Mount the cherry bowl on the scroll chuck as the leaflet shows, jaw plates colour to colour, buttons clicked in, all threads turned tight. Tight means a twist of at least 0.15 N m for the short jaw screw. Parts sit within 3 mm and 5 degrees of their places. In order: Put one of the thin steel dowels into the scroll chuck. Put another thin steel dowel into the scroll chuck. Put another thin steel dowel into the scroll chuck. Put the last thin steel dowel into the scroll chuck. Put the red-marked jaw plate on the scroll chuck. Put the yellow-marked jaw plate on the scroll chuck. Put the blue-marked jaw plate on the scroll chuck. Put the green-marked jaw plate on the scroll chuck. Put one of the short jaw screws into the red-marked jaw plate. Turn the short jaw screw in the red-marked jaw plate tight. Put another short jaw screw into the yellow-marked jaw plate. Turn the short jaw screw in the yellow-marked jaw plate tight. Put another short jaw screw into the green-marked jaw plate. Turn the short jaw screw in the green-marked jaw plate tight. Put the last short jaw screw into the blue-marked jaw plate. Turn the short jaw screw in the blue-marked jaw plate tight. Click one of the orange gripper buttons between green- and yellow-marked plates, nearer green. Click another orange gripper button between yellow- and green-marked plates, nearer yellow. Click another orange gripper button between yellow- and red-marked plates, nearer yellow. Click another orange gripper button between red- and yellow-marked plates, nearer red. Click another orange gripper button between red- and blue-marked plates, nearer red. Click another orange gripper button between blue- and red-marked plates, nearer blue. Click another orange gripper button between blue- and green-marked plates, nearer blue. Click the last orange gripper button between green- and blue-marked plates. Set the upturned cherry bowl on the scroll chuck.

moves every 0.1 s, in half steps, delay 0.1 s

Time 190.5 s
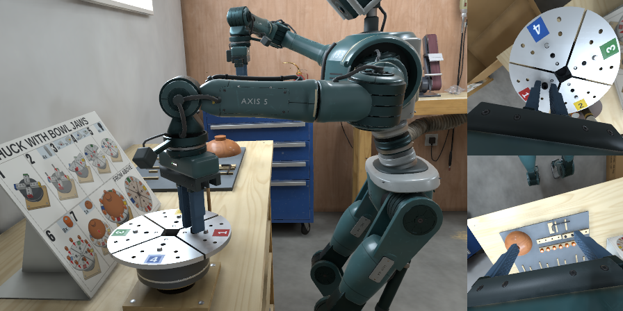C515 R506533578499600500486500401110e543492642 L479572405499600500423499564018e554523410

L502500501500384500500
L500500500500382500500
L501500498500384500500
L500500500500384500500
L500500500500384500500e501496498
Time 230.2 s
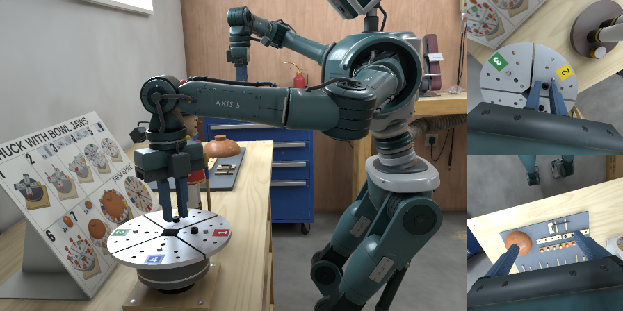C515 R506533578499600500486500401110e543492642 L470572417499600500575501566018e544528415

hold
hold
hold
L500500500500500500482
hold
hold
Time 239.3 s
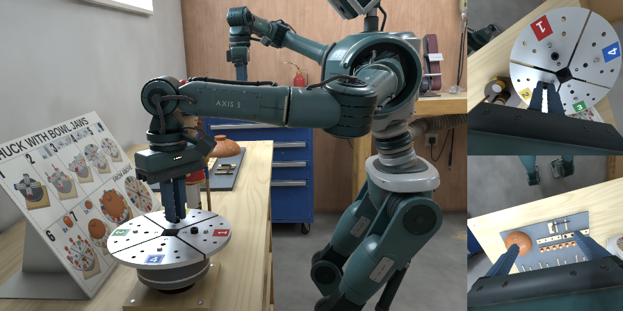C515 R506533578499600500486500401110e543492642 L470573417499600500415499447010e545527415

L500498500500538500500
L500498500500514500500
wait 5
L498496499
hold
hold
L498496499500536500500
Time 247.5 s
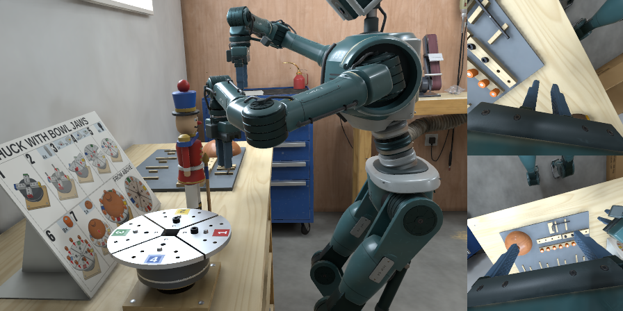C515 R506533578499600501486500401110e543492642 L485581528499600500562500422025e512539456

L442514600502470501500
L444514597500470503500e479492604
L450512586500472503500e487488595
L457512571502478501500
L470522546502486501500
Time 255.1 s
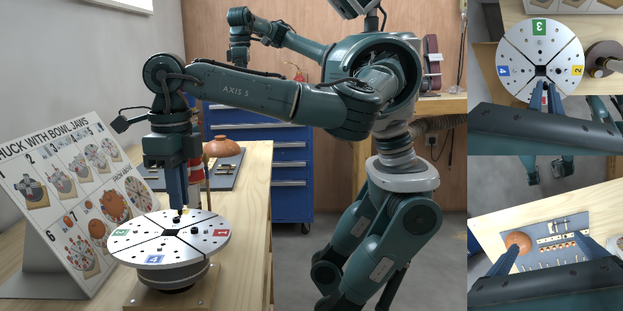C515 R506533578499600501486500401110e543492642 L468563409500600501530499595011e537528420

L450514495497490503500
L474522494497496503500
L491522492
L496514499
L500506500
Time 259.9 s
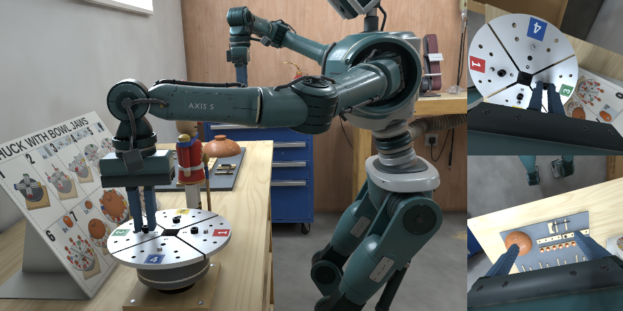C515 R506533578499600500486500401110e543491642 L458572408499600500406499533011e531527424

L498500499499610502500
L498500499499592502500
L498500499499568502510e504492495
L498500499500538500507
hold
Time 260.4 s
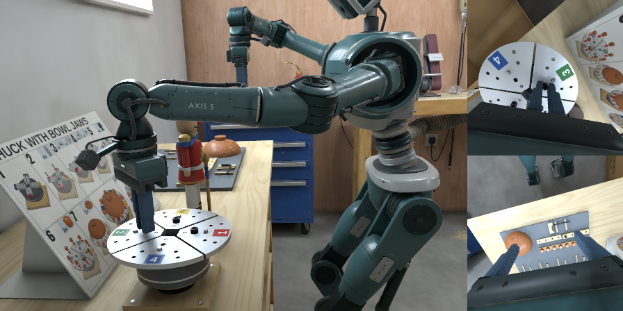C515 R506533578500600500486500401110e543492642 L458572408499600500450500587021e532526424

L499500502500502500500
L500500500500492500500
L500500500500454500500
L500500500500412500500
L500500500500388500500
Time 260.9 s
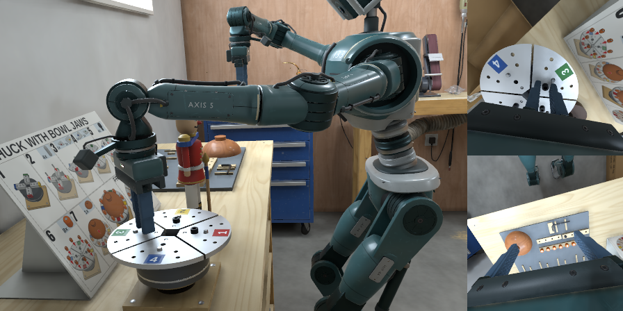C515 R506533578499600500486500401110e543492642 L458572408499600500434500575018e531526424

L500500500500384500500
L500500500500382500500
L500500500500384500500
L500500500500384500500e501496498
L500500500500382500500
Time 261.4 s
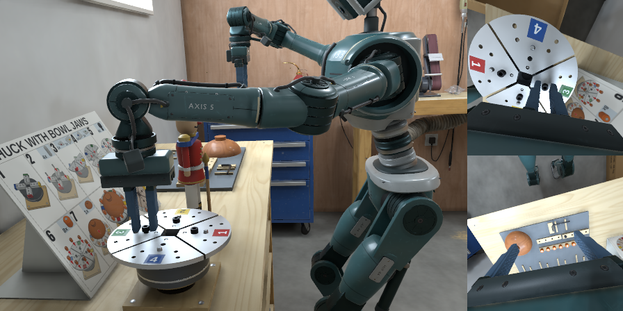C515 R506533578499600500486500401110e543492642 L458572408499600500402499482018e531527424

L500498500500382500500
L502500501500384500500
L499500502500384500500
L500500500500384500500
L500500500500384500500
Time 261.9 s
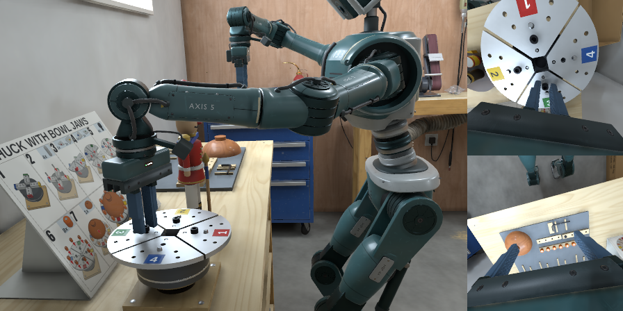C515 R506533578499600500486500401110e543492642 L458572408499600500466499406018e531528424

L500500500500384500500
L500500500500382500500e497498500
L500500500500382500500
L500498500502382501500
L500500500502384501500
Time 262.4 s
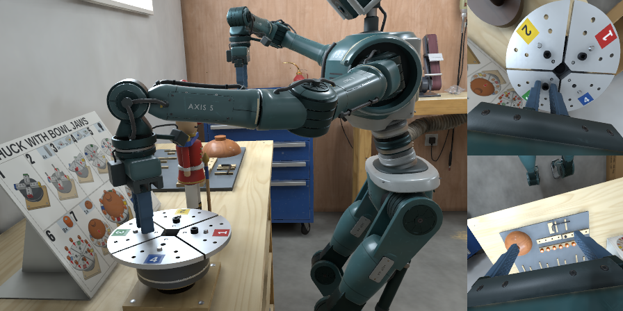C515 R506533578499600500486500401110e543492642 L458572408499600499565500424018e531528425

L500500500500384500500
L500500500500384500500
L500500500500384500500e500500500
L500500500500384500500
L500498500500384500500
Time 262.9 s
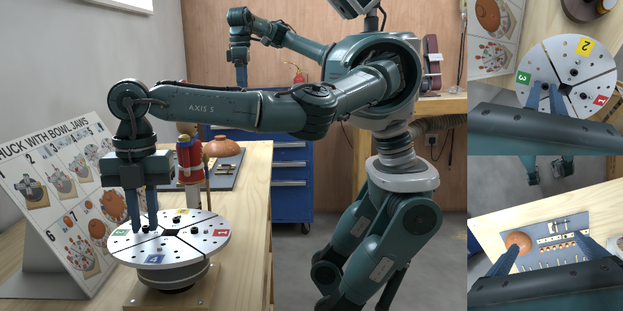C515 R506533578499600500486500401110e543492642 L458572408499600500596501527018e531529425

L502500501500386500500
L500500500500402500500
L500500500500426500500
L500500500500458500500
hold
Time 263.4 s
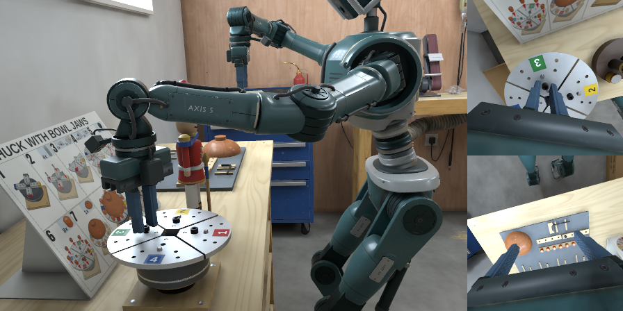C515 R506533578499600500486500401110e543492642 L458572408499600500554501584018e530530426

hold
L500500500500500500500
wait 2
L500502500
L500502500500500500482
L500502500
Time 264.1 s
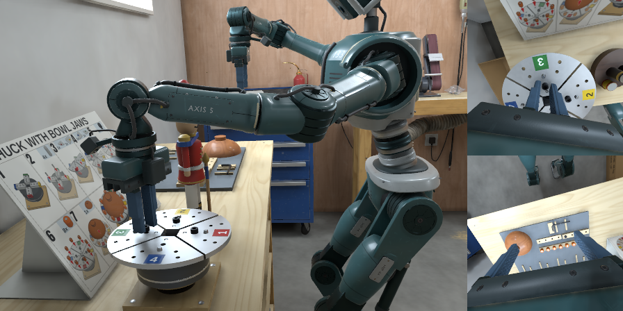C515 R506533578499600500486500401110e543492642 L458572408499600500551501586018e531530426

hold
hold
L500502500500508500500
L500502500500546500500e501490496
L500502500500588500500
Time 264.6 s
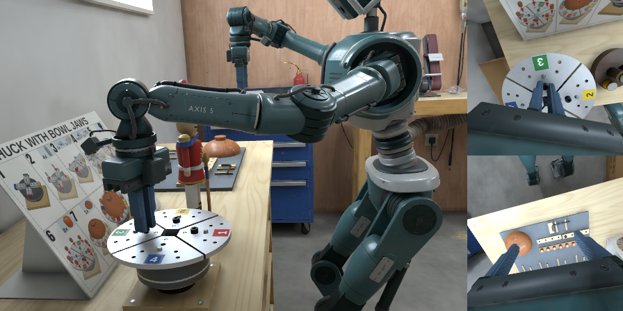C515 R506533578499600500486500401110e543492642 L458572408499600500555501583010e531530425

L500502500500612500500
L500502500500616500500
L500502500500616500500
L500502500500616500500
L500502500500618500500
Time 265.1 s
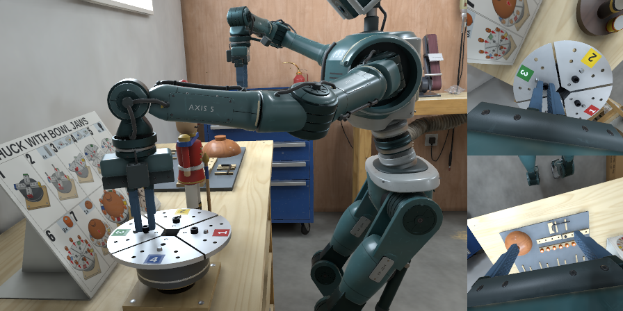C515 R506533578499600500486500401110e543492642 L458572408499600500600501500010e531529425

L500502500500618500500
L500502500500616500500
L500502500500616500500
L500502500500616500500e500492497
L500502500500618500500
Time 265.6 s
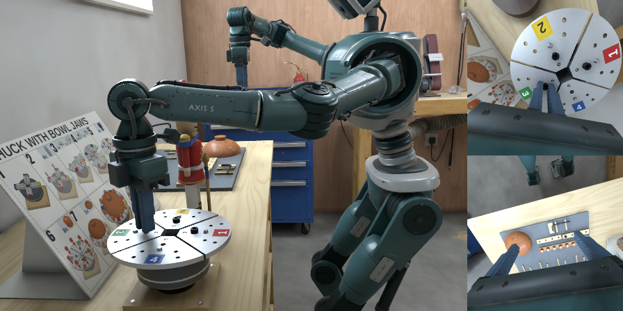C515 R506533578499600500486500401110e543492642 L458572408499600500550500414010e531528425

L500502500500618500500
L500502500500616500500
L500502500500616500500
L500502500500616500500
L500502500500616500500
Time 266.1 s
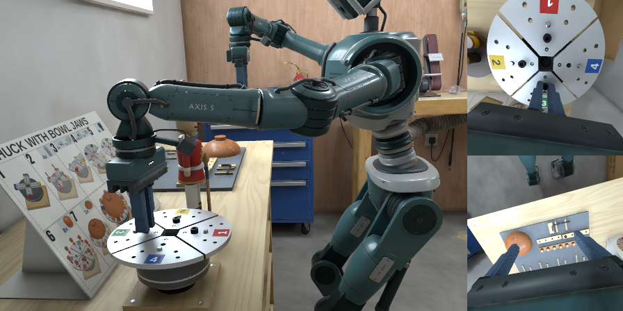C515 R506533578499600500486500401110e543492642 L458572408499600500451500413010e531528424

L500502500500616500500e503490497
L500502500500616500500
L500502500500616500500
L500502500500616500500
L500502500500618500500
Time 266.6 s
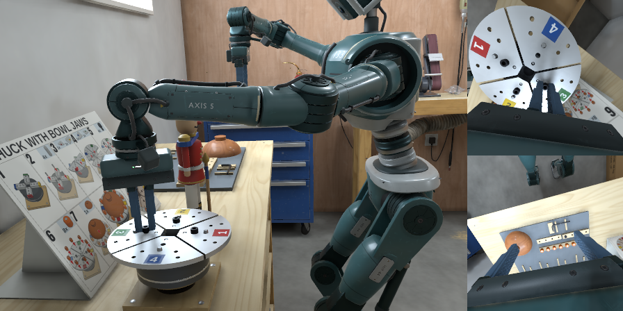C515 R506533578499600500486500401110e543492642 L458572408499600500400499498010e531526424

L500502500500616500500
L500502500500614500500
L500502500500598500500
L500502500500574500510
L500502500500542500508
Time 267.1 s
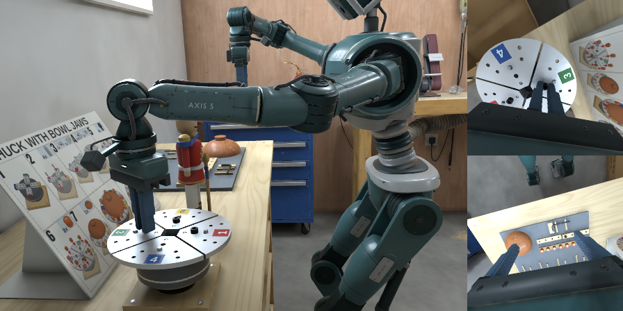C515 R506533578499600500486500401110e543492642 L458572408499600500441500580010e531526424

L499502502500516500500
hold
L500498500500492500500
L500498500500454500500
L500500500500412500500e503498500
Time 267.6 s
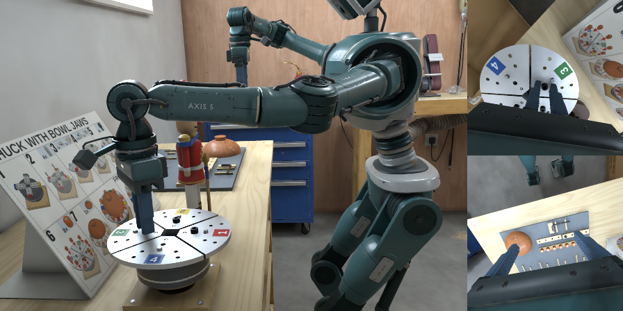C515 R506533578499600500486500401110e543492642 L458572408499600500441500580018e531527424

L500502500500388500500
L500500497500384500500
L500500500500384500500
L500500500500382500500
L500500500500382500500e501496498
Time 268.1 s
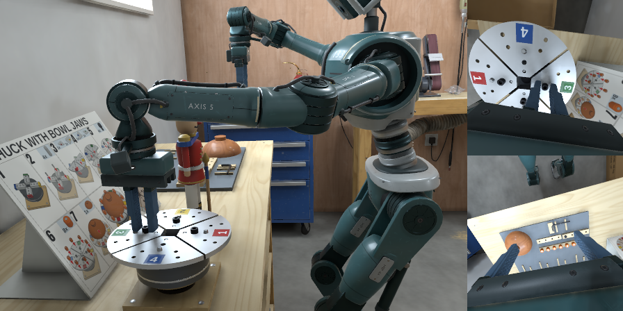C515 R506533578499600500486500401110e543492642 L458573408499600500400499502018e531527424

L500500500500384500500
L500500500500384500500
L500500500500384500500
L500500500500382500500
L500500500500384500500
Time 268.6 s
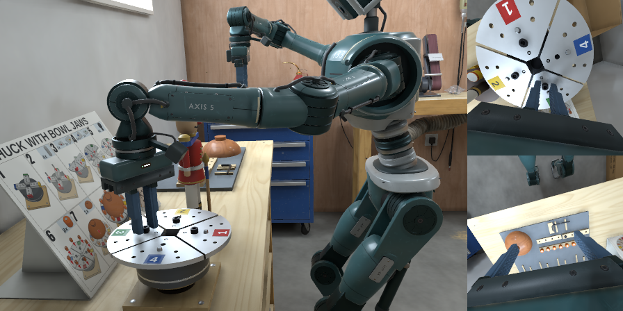C515 R506533578499600500486500401110e543492642 L458573408499600500448499415018e531528424

L500500500500384500500
L500500500500382500500
L500500500500384500500e497498500
L500500500500384500500
L500498500500384500500
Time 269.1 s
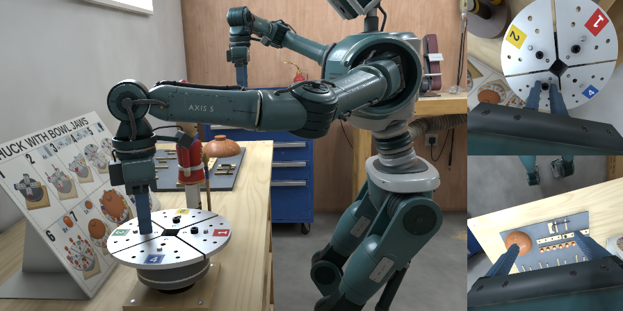C515 R506533578499600500486500401110e543492642 L458573408499600500547500412018e531528425

L500500500500384500500
L500500500500382500500
L500500500500384500500
L500500500500384500500e503498500
L500500500500384500500
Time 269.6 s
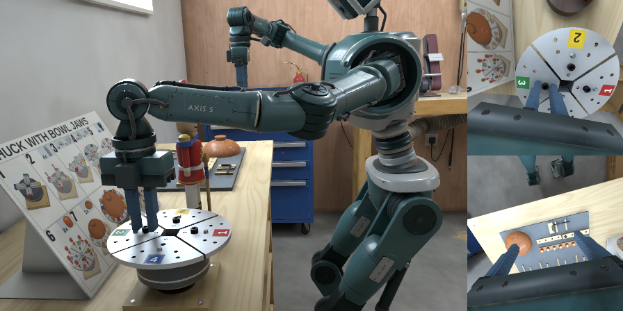C515 R506533578499600500486500401110e543492642 L458572408499600500600501496018e531529425

L500500500500384500500
L500500500500386500500
L500500500500402500500
L500500500499426502500
L500500500499458502500
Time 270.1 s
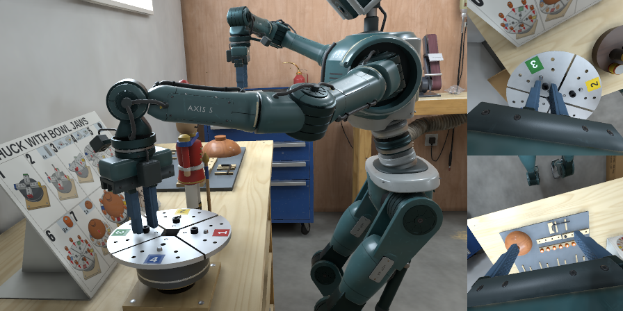C515 R506533578499600500486500401110e543492642 L458572408500600500561500579018e530530426

L500500500500484500500
hold
hold
L500500500500500500482
hold
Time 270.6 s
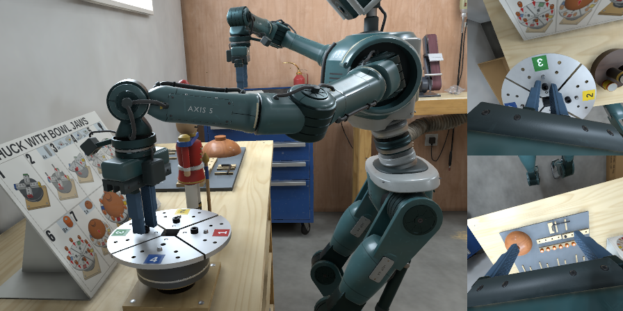C515 R506533578499600500486500401110e543492642 L458572408499600500551500586018e530530426

hold
hold
L500500500500508500500
L500500500500546500500
L500500500500588500500
